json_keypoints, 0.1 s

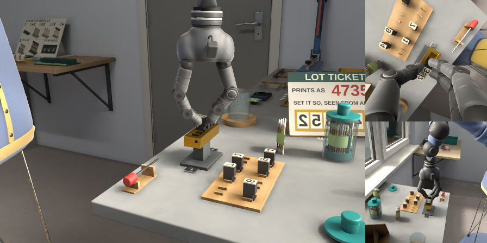R 597 96 107, -4 -1 -100, -98 -19 4, 11, tips 0 -18 176, 15 14 177, -15 18 178. Camera 669 -582 311, -16 94 -31, 99 16 -2
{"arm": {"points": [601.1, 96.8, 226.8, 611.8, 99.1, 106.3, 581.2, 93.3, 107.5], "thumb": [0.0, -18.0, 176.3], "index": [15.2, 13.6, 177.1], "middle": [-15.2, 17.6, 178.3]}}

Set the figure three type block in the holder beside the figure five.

{"arm": {"points": [601.4, 96.6, 225.0, 606.7, 97.9, 104.7, 587.1, 94.2, 105.5], "thumb": [0.0, -12.2, 174.4], "index": [15.2, 11.6, 176.3], "middle": [-15.2, 11.0, 175.3]}}
